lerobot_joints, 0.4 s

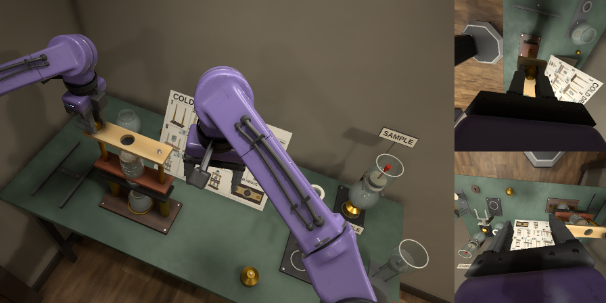R joints 139 39 77 92 1 -136 96, 431 -159 1203, 0 0 -100, -18 98 0, 74. L joints 119 34 75 78 -27 -120 -12, 564 187 1073, 0 0 -100, 100 -8 0, 25. Torso joints 699. Base. Camera 105 -226 1729, 60 9 -79, 28 -95 11
{"right_j1.pos": 139.5, "right_j2.pos": 38.6, "right_j3.pos": 77.2, "right_j4.pos": 92.4, "right_j5.pos": 0.7, "right_j6.pos": -136.4, "right_j7.pos": 96.5, "right_grip.pos": 79, "left_j1.pos": 118.6, "left_j2.pos": 34.5, "left_j3.pos": 75.4, "left_j4.pos": 77.7, "left_j5.pos": -27.0, "left_j6.pos": -119.6, "left_j7.pos": -12.4, "left_grip.pos": 26, "t1.pos": 698.6, "forward.pos": 0.0, "left.pos": 0.0, "turn_left.pos": 0.0}

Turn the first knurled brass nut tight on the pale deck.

{"right_j1.pos": 139.5, "right_j2.pos": 38.7, "right_j3.pos": 77.2, "right_j4.pos": 92.5, "right_j5.pos": 0.7, "right_j6.pos": -136.4, "right_j7.pos": 96.5, "right_grip.pos": 79, "left_j1.pos": 117.6, "left_j2.pos": 34.7, "left_j3.pos": 76.9, "left_j4.pos": 77.6, "left_j5.pos": -27.3, "left_j6.pos": -120.7, "left_j7.pos": -19.2, "left_grip.pos": 15, "t1.pos": 698.6, "forward.pos": -0.1, "left.pos": 0.0, "turn_left.pos": 0.0}
